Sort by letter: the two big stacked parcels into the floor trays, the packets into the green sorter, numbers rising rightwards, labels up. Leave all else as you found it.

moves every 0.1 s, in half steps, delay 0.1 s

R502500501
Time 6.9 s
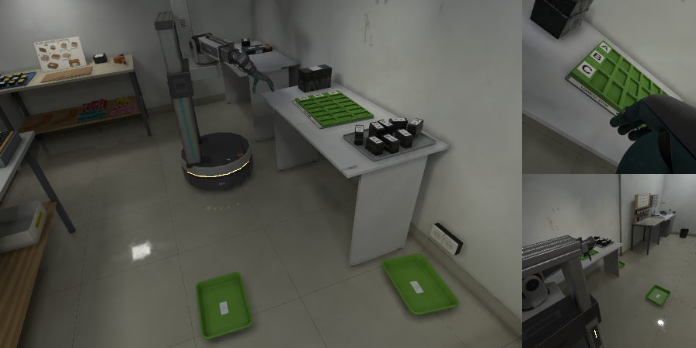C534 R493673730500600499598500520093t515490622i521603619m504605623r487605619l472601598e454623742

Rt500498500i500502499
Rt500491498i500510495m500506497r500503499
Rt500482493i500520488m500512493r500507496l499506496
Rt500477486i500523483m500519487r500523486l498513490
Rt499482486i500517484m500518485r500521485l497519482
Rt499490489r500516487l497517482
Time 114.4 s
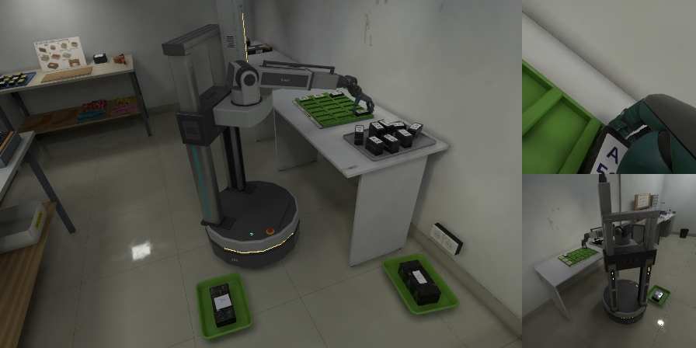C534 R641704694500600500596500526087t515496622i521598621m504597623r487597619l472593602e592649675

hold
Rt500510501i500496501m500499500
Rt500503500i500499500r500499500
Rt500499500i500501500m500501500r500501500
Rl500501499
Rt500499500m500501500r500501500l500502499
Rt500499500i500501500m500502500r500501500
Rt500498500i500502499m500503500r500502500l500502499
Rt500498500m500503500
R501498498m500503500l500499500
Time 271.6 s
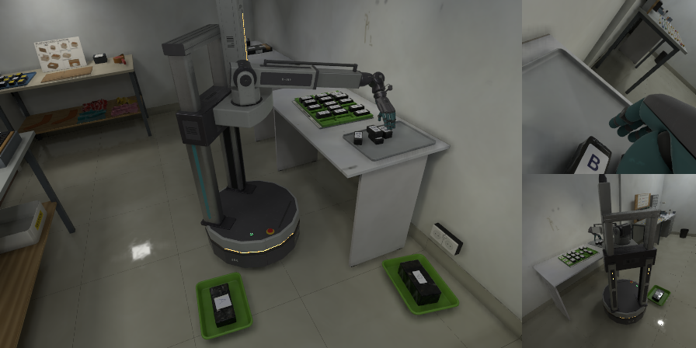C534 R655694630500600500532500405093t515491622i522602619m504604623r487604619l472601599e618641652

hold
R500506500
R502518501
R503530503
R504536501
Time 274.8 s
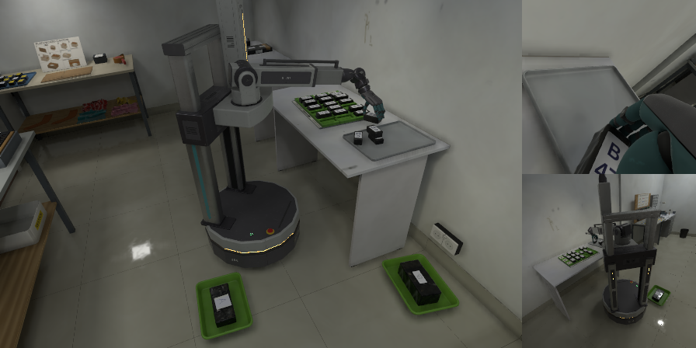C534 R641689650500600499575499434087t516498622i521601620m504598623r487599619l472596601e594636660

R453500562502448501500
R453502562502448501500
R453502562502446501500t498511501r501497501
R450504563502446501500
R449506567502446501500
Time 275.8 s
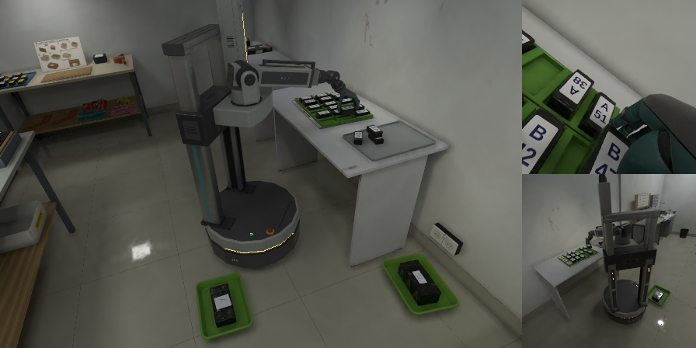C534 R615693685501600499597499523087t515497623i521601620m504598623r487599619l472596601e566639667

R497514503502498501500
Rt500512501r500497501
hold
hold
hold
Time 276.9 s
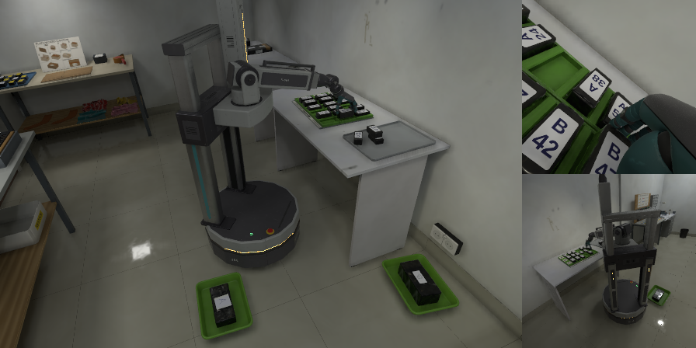C534 R613698687501600500596500528087t515498623i521601620m504598623r487599620l472596601e565643667

R501510498
R501510498
R501510498
R501510498
R501510498
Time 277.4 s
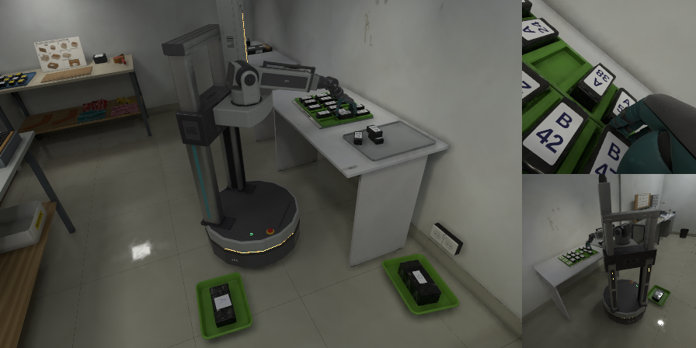C534 R613701687500600500596500527087t515498623i521601620m504598623r487599620l472596601e565645667

R501512498t501511501r500498500
R501500498
hold
hold
hold
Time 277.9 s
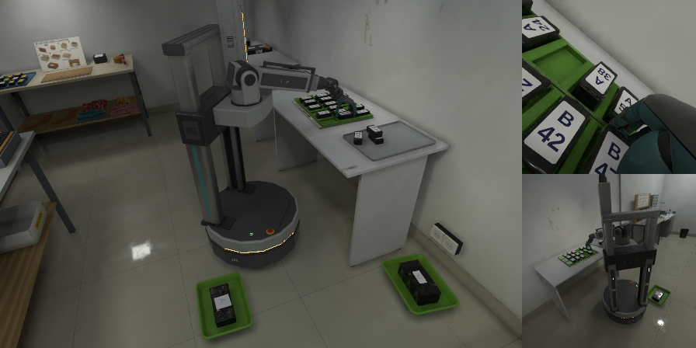C534 R613703687500600500596500527087t516497623i521601620m504598623r487599619l472596601e565646667

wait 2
Rt499511501m501495501
Rt499505500i500498500m500498500r500499500
Rt500499500i500501500m499500500r500501500
R501488496m500501500l500501500
R504472495m500501500r500501500
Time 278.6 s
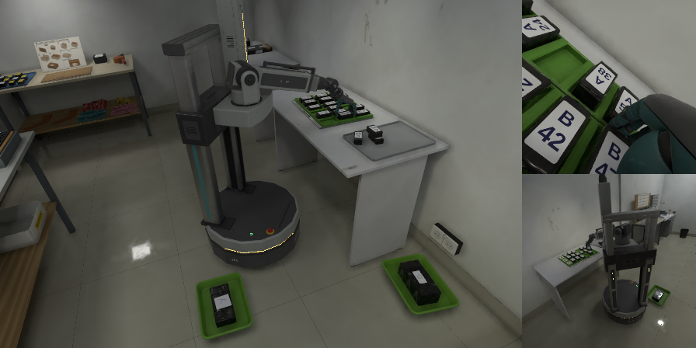C534 R613702687500600500596500527089t516496622i521602620m503599623r487599619l472596601e565646667

R516464478500508500500
R534462457500518500500
R553468434500532500500t500498500m500503500r500503500l500503499
R567474418500548500500l500503498
R572482411500556500500t499497499r501502500
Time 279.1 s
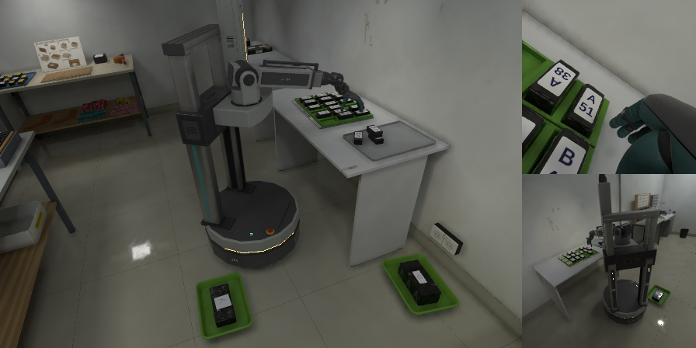C534 R624693674500600500600500505092t516495622i521602620m504602623r487602619l471598600e573639662

R570488415498558499500i500499500
R567492418498560499500
R567494420498560499500
R563496423498558499500
R563496423498560499500
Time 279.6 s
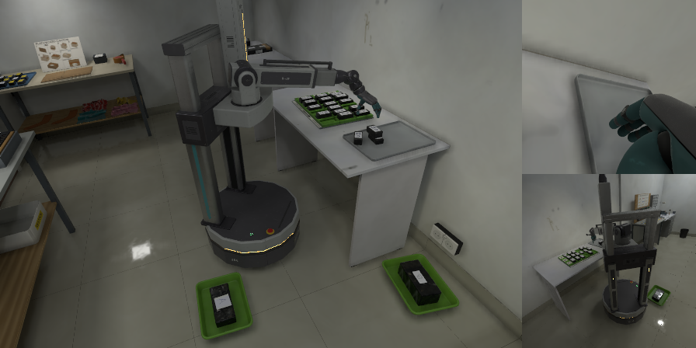C534 R640691654500600500590501457093t515493622i521601620m504602623r488603619l471600600e587637658

R563496423498560499500
R564496421498560499500
R565496417498558499500
R568496416498558499500
R570498416498556499500
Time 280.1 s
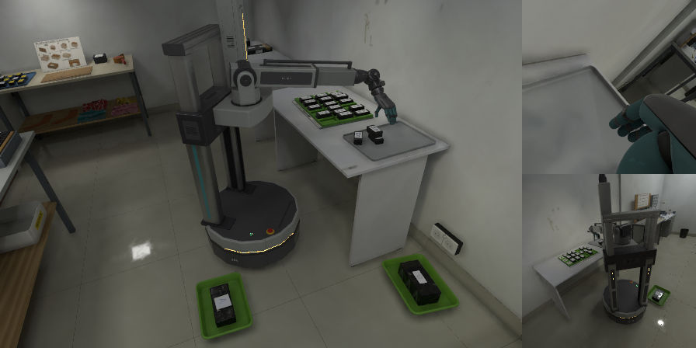C534 R656689633500600501554500416093t515493622i521601620m504602623r488603619l471600600e611637652

R570498415498554499500
R558498427500542500500
R542498447500528500500
R524498468497516501500
R511498487
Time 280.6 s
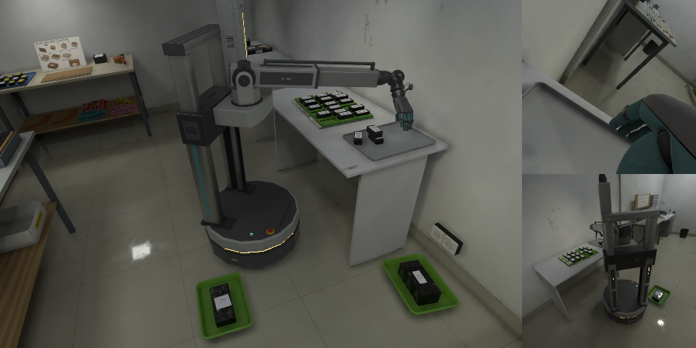C534 R671689615500600500519500402093t515493622i521601620m504602623r488603619l471600600e637637641

hold
hold
hold
B495499500
B483497500
R496496499 B468494500
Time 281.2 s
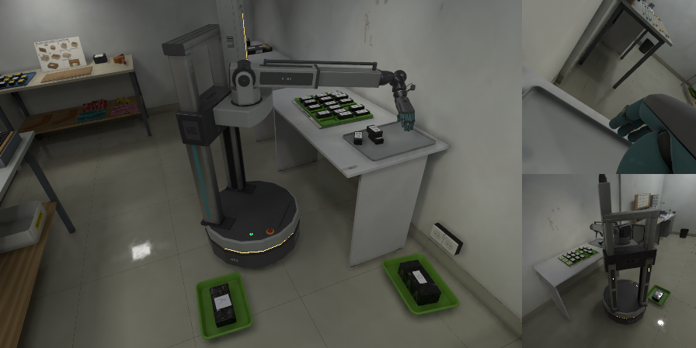C534 R671689614499600499517500402093t515493622i521601620m504602623r488603619l471600600e638637640

R494492500501500498500 B455491500
R494494498 B449490499
B450490499
B458491500
R503502499 B470494500
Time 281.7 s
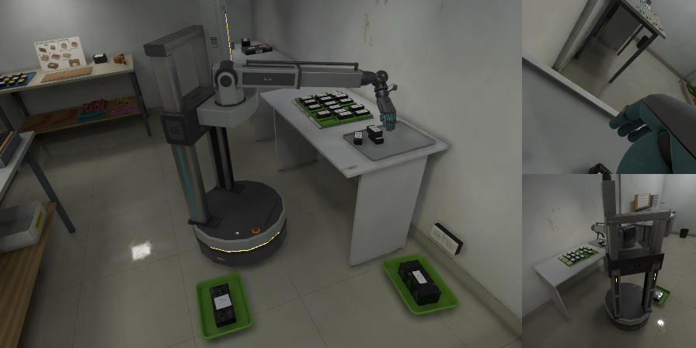C534 R648688617500600500517500401093t515493622i521601620m504602623r488603619l471600600e615637643

B486498500
hold
hold
hold
hold
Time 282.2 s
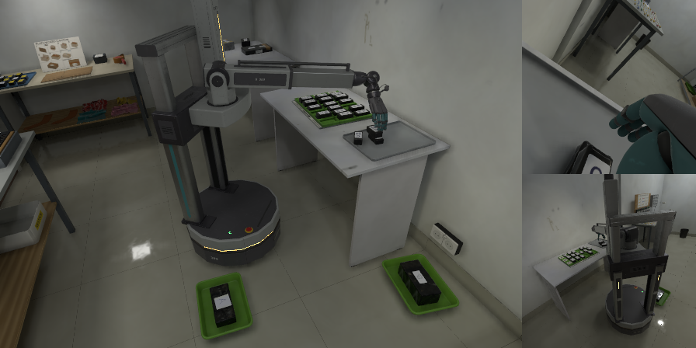C534 R641689619500600500517500402093t515493622i521601620m504602623r488603619l471600600e608637645

hold
hold
hold
R501484498
R497468497
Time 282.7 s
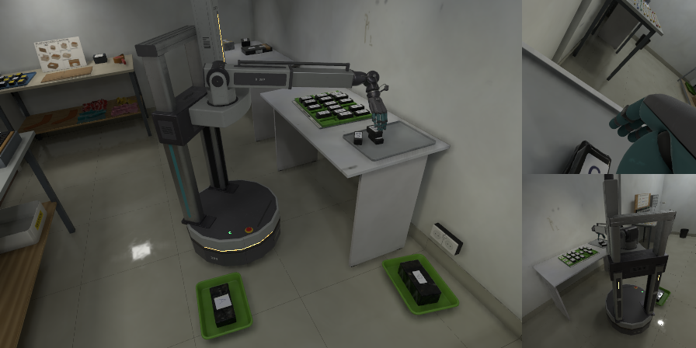C534 R640688619500600500517500402093t515493622i521601620m504602623r488603619l471600600e607637645

R482458496
R467456492
R445462489
R429472485
R435482486
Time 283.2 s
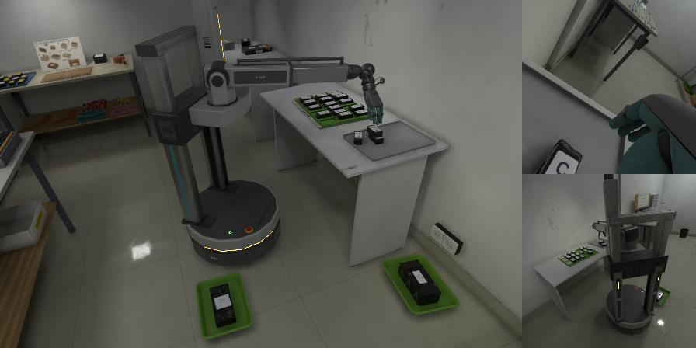C534 R631678617500600500517500402093t515493622i521601620m504602623r488603619l471600600e600628644

R455490488
R479496493
hold
hold
hold
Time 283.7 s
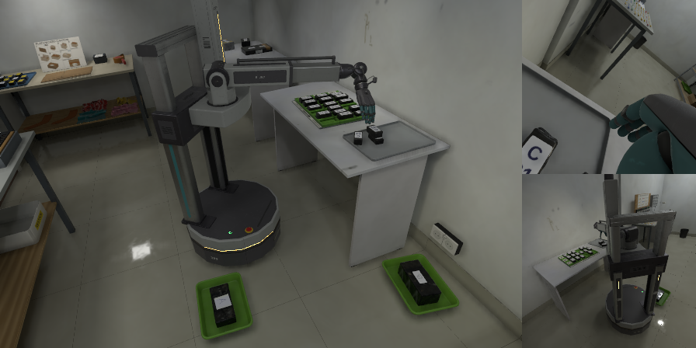C534 R623676616500600500517500402093t515493622i521601620m504602623r488603619l471600600e590626642

R523508508500498500500t500498500i500502499m500502500r500502500l500502499
R546518519500494500500t500495499i500505498m500504499r500504499l500504498
R567532528500490500500r500504499
R572542530502488501500i500503499
R552546521502492501500t500499500
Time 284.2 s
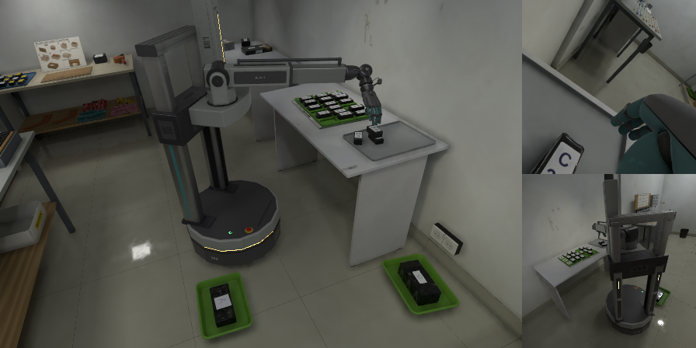C534 R634681620500600500522500403093t515489621i521605618m503606622r488606618l471603598e598629645

R525542509501496498500r500501500
R504526501
R499508497
hold
hold
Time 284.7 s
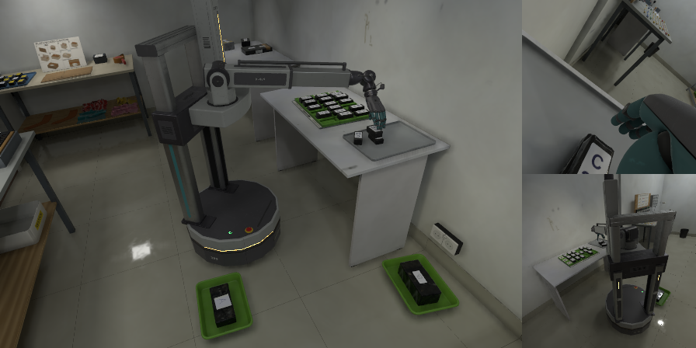C534 R639688623500600500525500403093t515488621i521606618m503606622r488608618l471603597e604636647

R501518498500498500500
R499538497
R499544497
R499536497
R501520498
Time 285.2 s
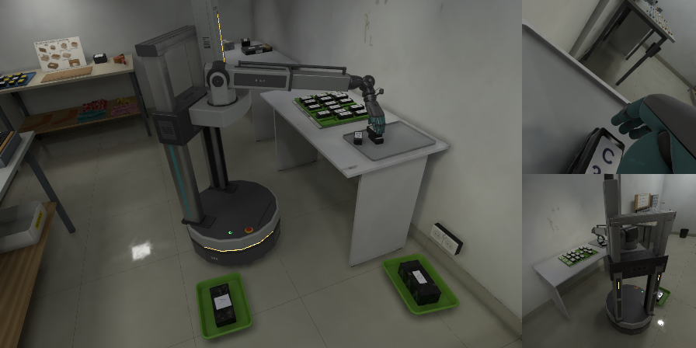C534 R639696622500600500526500403093t515488621i521606618m503606622r488608618l471603597e603642647

hold
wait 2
Rt500503501i500497501m501498501r500497501l500496502
Rt500506501i500494502m501494501r500493501l501494503
Rt500509501i500491503m500491501r500490501l501492504
Rt500510501i500492503m500494501r500494500l500495503
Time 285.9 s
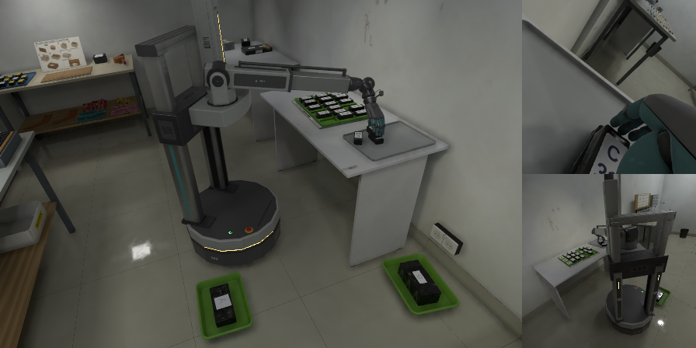C534 R639697622500600500526500403093t515492622i521602619m504603623r488603619l472599600e604644647

Rt500505500m500495500r500495500
Rt500502500i500506498m500499500r500499500l500501500
Rt500507501i500503499m500499500r500498500
Rt500512501i500499500m500498500
R497492501t500513501m500496500r500497501
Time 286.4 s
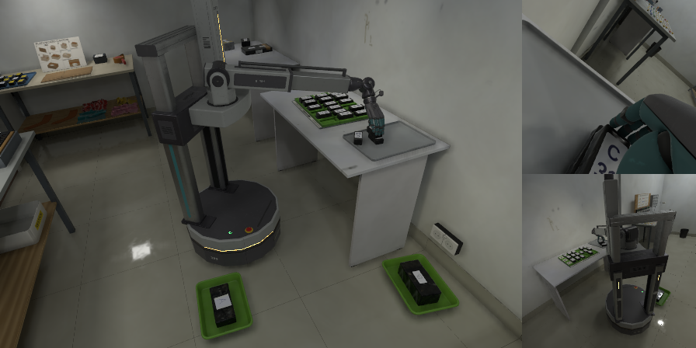C534 R639697622500600500526500403089t515497622i521602619m504599623r488598619l472596601e604644647

R497476503m500494501r500496501
R487468519502492501500i500497501r500495501l500499500
R468470544502482501500t499511501r500496501
R449476571500470500500
R435482594500456500500t498512501r501497501
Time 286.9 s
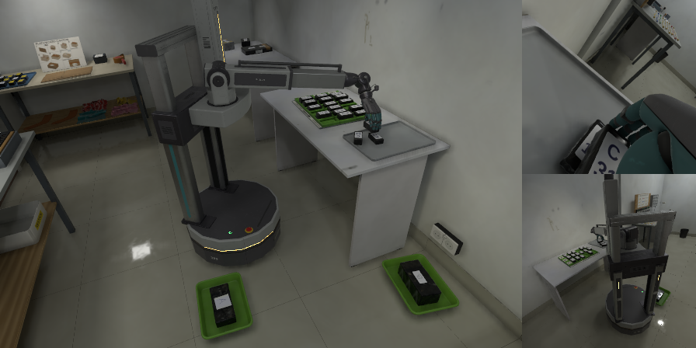C534 R634691629500600500535500406087t516498622i521601620m504599623r487598619l472595601e598639651

R425488605500448500500
R422492606502444501500
R425494603502442501500
R429496600502442501500
R431498601502442501500
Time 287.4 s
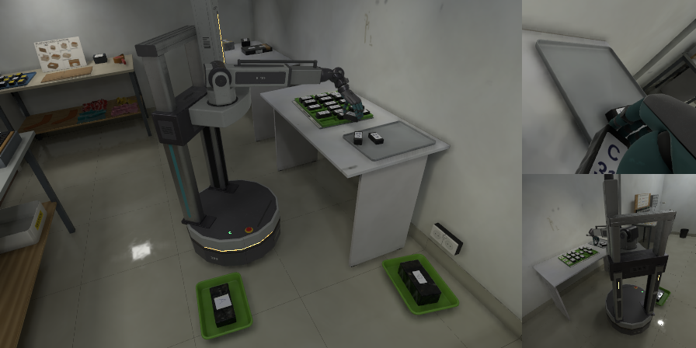C534 R614689658500600500576500435087t515498622i521600620m504599623r488599620l472595601e570636667

R431500599502442501500
R431500599502442501500
R429498600504440501500
R428498602504442501500
R426500607502442501500
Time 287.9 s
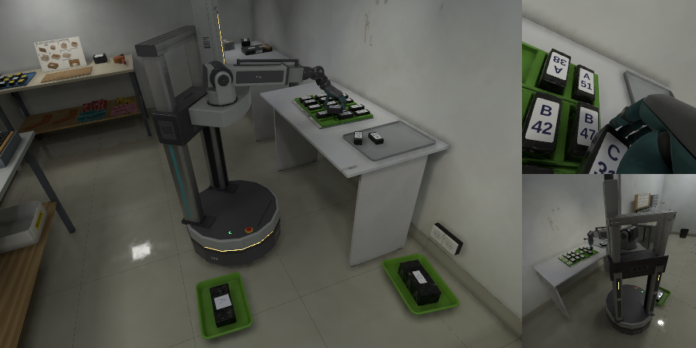C534 R593688688500600500599500489087t515498622i521600620m504599623r488599620l472595601e543635679

R429506604502446501500
R432518597504454501500
R449528573504466501500
R473536541502480501500
R490532516501490503500
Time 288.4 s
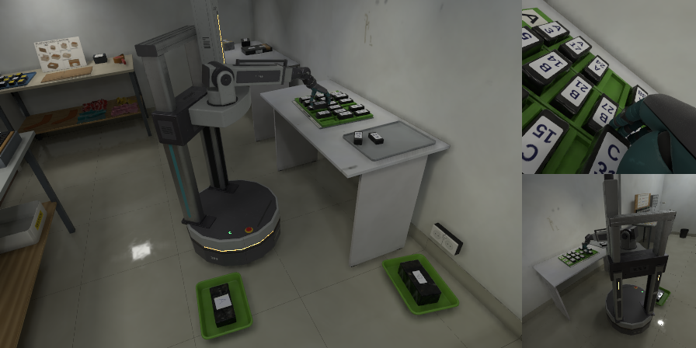C534 R578693710501600500597499524087t515498622i521600620m504599623r488599620l472595601e531638687

R499516504
R501504498502500501500
hold
Rt498512501m501494500
R503502499
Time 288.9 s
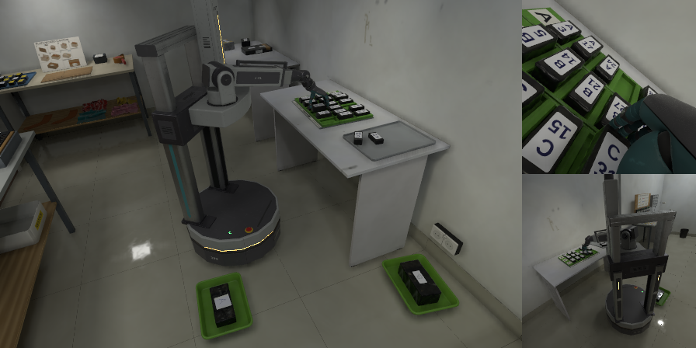C534 R578696711500600500596500527087t515498622i521600620m504599623r488599620l472595601e531641688

R503506499
R502510501
R500512500
R501510498
R501510496
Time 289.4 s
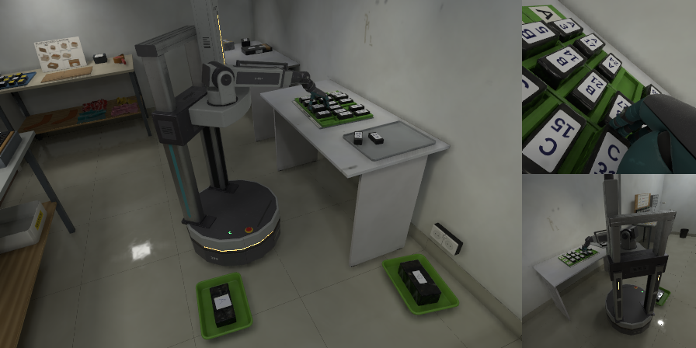C534 R578699711500600500596500527087t514498622i521600620m504598623r488599620l472595601e531643688

R501510498
R501510498
R501510498
R501512498
R501510498
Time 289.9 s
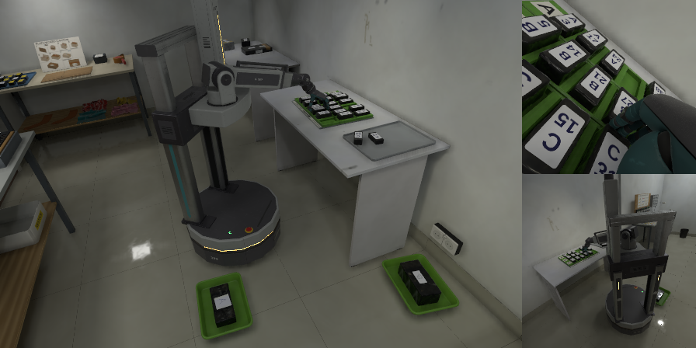C534 R578702711500600500596500527087t514498622i521600620m504598623r488599620l472595601e531645688

R501510498
R501510498
R501500498
Rt500512500i500498500m500495500
hold
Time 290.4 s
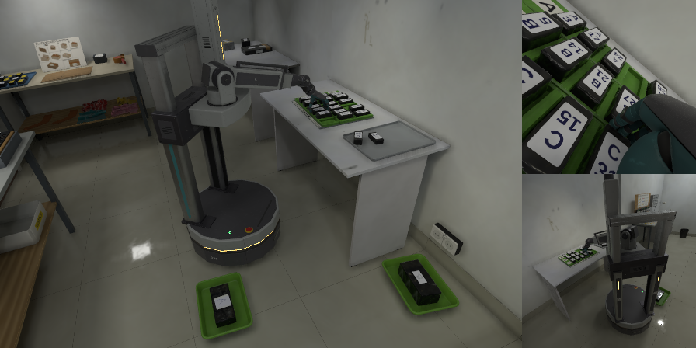C534 R578703711500600500596500527087t514498622i521600620m504598623r488599620l472595601e531647688

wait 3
Rt500511501r500497501l500498501
Rt500505500i500499500m500497500r500499500l500500501
Rt500499500i500501500m500501500r500499500
R503490499r500501500l500502499
R503476499t500499500i500501499m500501500l500502499
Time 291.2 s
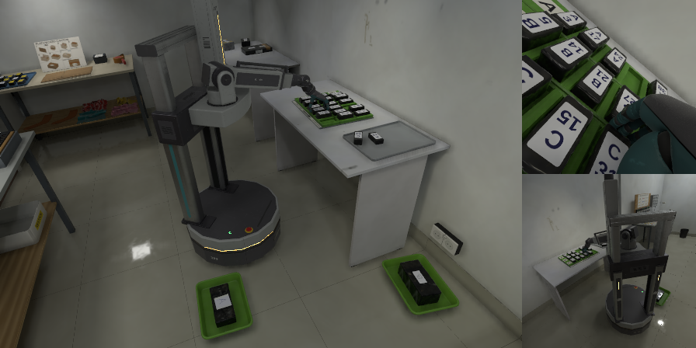C534 R578703711500600500596500527087t515498622i521601619m504599622r488599619l472595602e531647688

R515466505t500499500i500501499r500501500
R534464518l500500499
R558472533t500497500i500501500m500502500r500502500l500502499
R581478548t500497500i500502500l500504498
R596484557
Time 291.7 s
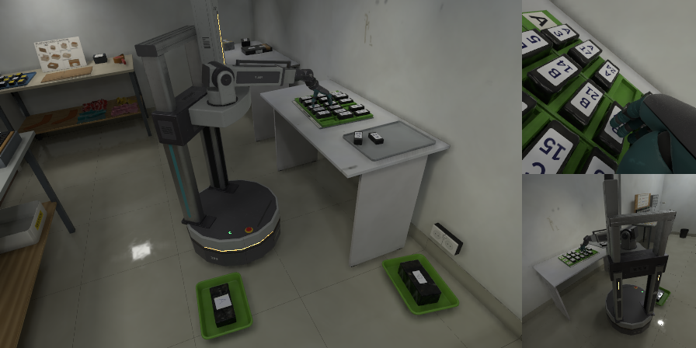C534 R587695717500600500596500527092t515495622i521603619m504601623r488601619l472597600e543640695

R601490561l500503499
R603494562i500499500
R605494563i500499501
R598498558i500498501l500499500
R588500552i500498501l500499501
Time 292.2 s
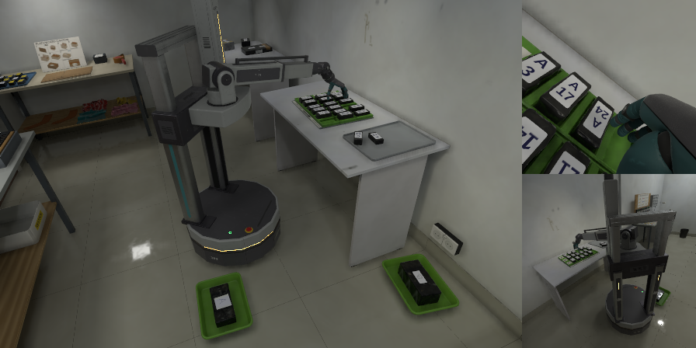C534 R612693732499600500596501527093t515493622i521603619m504602623r488602619l472601599e565639709

R567504539
R544510524
R521510512
R508504503
hold
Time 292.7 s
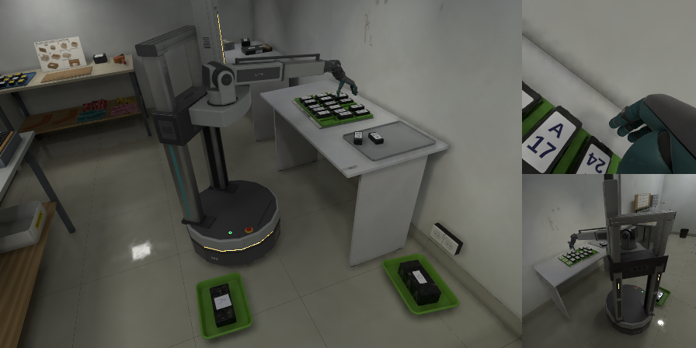C534 R627694742500600500596500527093t515493622i521601620m504602623r488602619l472600599e580641718

hold
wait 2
R501500498
R501504498
R499510496
R499512496
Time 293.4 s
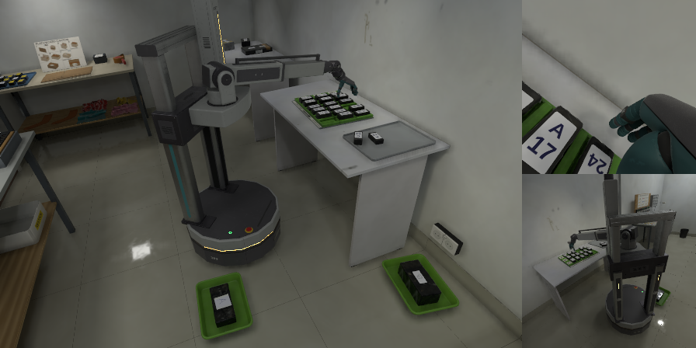C534 R627695742500600500596500527093t515493622i521601620m504602623r488602619l472600599e580642718

R499510497
R499510497
R499510497
R501510498
R501510498
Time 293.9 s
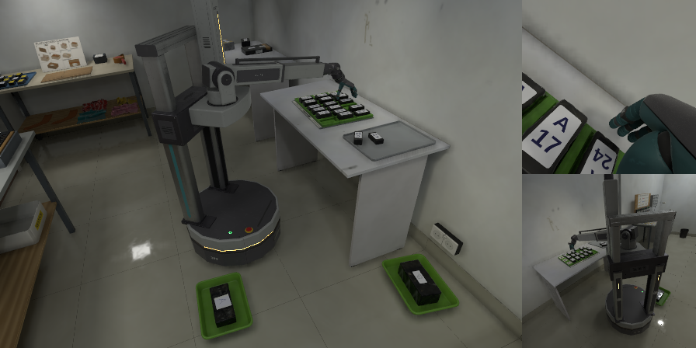C534 R627698742500600500596500527093t515493622i521601620m504602623r488602619l472600599e580645718

R501510498
R501510498
R501512498
R501512498
R501510498
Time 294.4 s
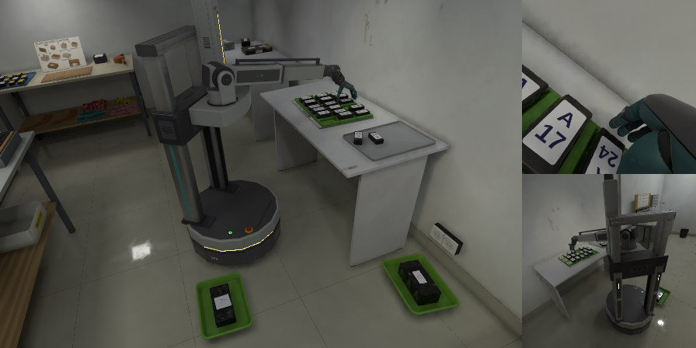C534 R627701742500600500596500527093t515493622i521601620m504602623r488602619l472600599e580647718

R501510498
R501510498
R501508498
hold
hold
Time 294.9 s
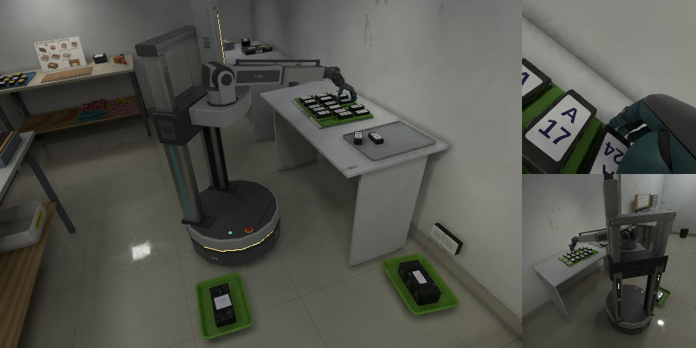C534 R627704742500600500596500527093t515493622i521601620m504602623r488602619l472600599e580650718

hold
Rt500503500m500496500r500497500l500498501
Rt500505500i500497501m500494500r500495500l500497502
Ri500494502m500494500
Rt500505500i500493502m500495500r500495500l500498501
Rt500504501i500502500m500498501r500499500l500498501
Rt500510501i500501500m500497501r500499500
Rt500514501i500499500m500497501r500498500
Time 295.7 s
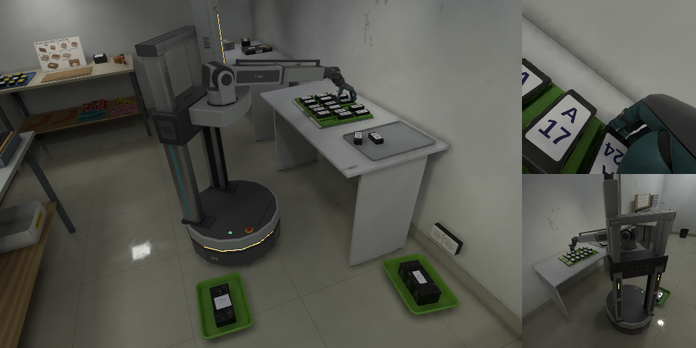C534 R627704742500600500596500527088t515495622i521600620m504598623r488598619l472596601e580650718

Ri500497501m500496500
R501494496t500513501i500495501m500494500l500499500
R501480496r500496501
R503466492t499513501
R505458479i500497501
R511462457
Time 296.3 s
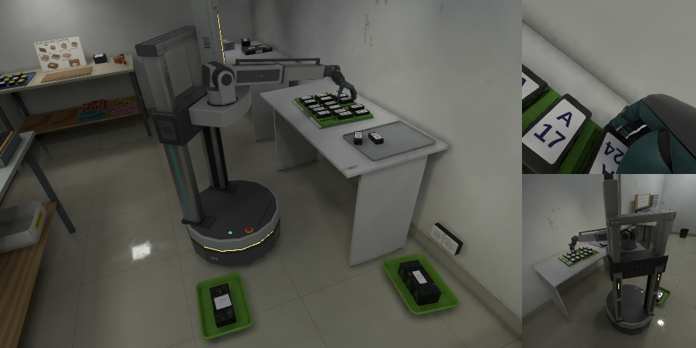C534 R627700741500600500596500527086t515497622i521599620m504598623r487598619l472594602e580647718

R519478435498502499500
R521498429
R514514448
R508520471
hold
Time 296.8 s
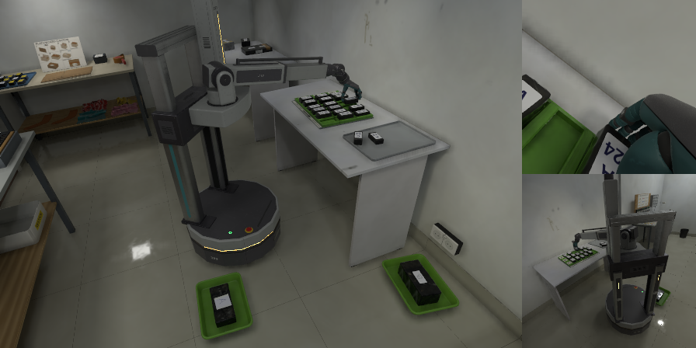C534 R631697727500600500597500526086t515497622i521600620m504598623r487598619l472594602e583643706

R501502496
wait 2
R501500498t498513501r501497501
R498504499500496500500
R498508499
R501510498502498501500r500498500
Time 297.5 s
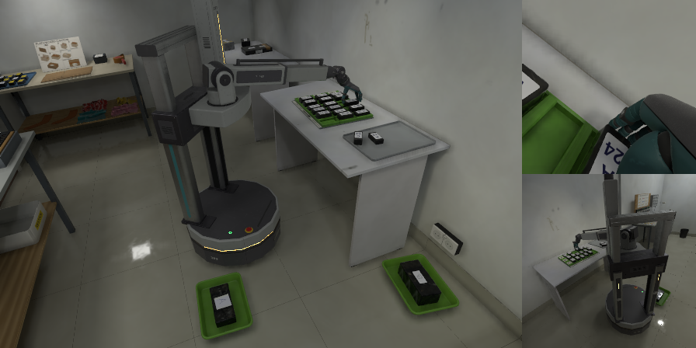C534 R631699726500600499596500528087t515497622i521600620m504598623r488598620l472594602e583646705

R501512498
R501512498
R501510498
R501510498r500496501
R501510498
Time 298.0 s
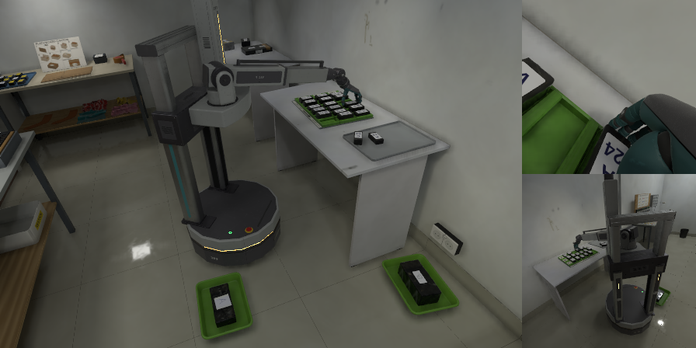C534 R631702726500600500596500528086t514497622i521600620m504598623r488598619l472594602e583648704

R501510498
R499510497
R499510497
R501498498
hold
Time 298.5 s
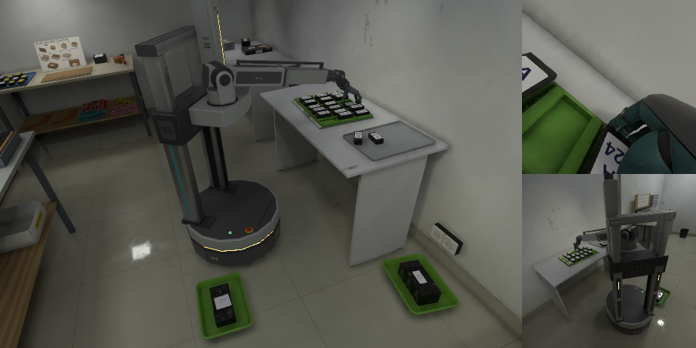C534 R631704726500600500596500528087t514497622i521600620m504598623r487598619l472594602e583650704

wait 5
R501500498t500508501i500498501m500497501r500498500
Rt500501500i500499500m500499500r500499500
Rt500499500i500501500m500501500r500501500
Rl500501499
Rt500499500i500501500m500501500r500502500l500502499
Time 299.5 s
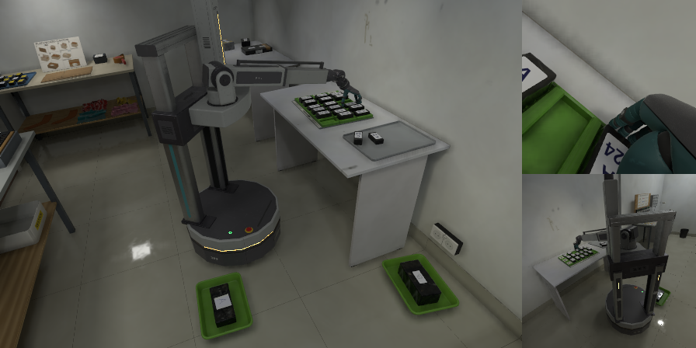C534 R631704726500600500596500528088t515496622i521600620m504598623r487598619l472594602e583650704

Ri500501499m500502500l500503499
Rt500499500m500502500l500502500
Rm500502500r500501500l500499500
R501494498t500498500l500498501
R501480498l500497501
R498464506i500499500m500502500r500502500l500501500
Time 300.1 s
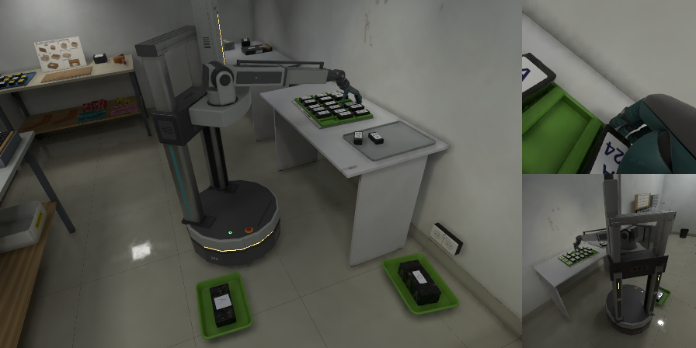C534 R631704726500600500596500528092t514494622i521602620m504601623r487601619l472596601e583649704

R493454525m500501500l500504498
R486454550r500501500
R480464582l500503498
R475474601
R472482604500502500500t501500500
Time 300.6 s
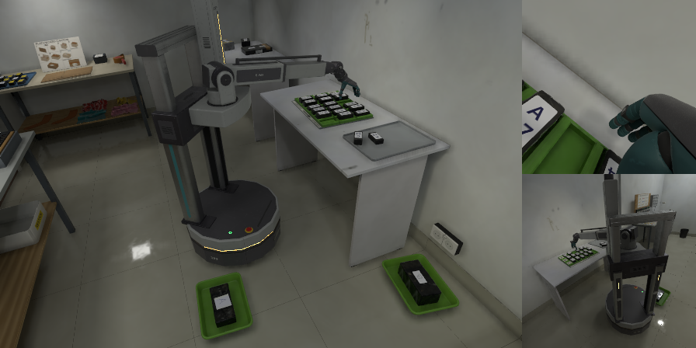C534 R628693737500600500596500528093t514493622i521601620m504602623r487603619l472599600e581641714

R475492589
R483506560
R491510533
R498506512
hold
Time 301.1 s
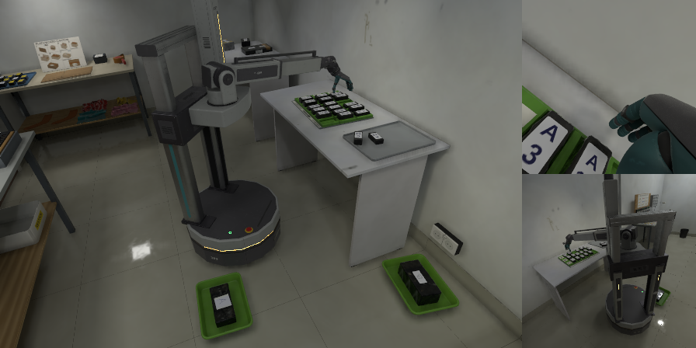C534 R623692757500600500596500527093t515493622i521601620m504602623r487603619l472599599e577640732

hold
hold
R501500498
R499502497
R499506497500502500500
R499508497
